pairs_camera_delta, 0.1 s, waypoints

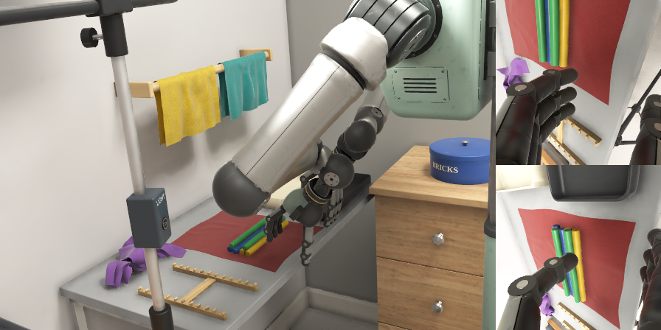R 162 88 1446, -46 67 58, 70 68 -24, 72, tips 0 -10 144, 23 80 144, 0 80 144, -23 80 144. L 75 167 1288, -48 66 59, 70 69 -21, 78, tips 0 86 140, 23 -10 147, 0 -10 147, -23 -10 147. Base. Camera 1393, -9 -95 -31

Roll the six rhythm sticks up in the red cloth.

R: position x=+2 y=+25 z=-13 rotation rx=+0.7 ry=-0.2 rz=+0.3 grip=+1 thumb thumb_x=+0 thumb_y=+1 thumb_z=-1 index index_x=+0 index_y=+0 index_z=+0 middle middle_x=+0 middle_y=+0 middle_z=+0 ring ring_x=+0 ring_y=+0 ring_z=+0 | L: position x=+1 y=+14 z=+5 rotation rx=+0.6 ry=-0.4 rz=+0.8 grip=-1 thumb thumb_x=+0 thumb_y=-1 thumb_z=+1 index index_x=+0 index_y=+0 index_z=+1 middle middle_x=+0 middle_y=+0 middle_z=+1 ring ring_x=+0 ring_y=-1 ring_z=+0 | base forward=-1 left=+0 turn_left=+0.0
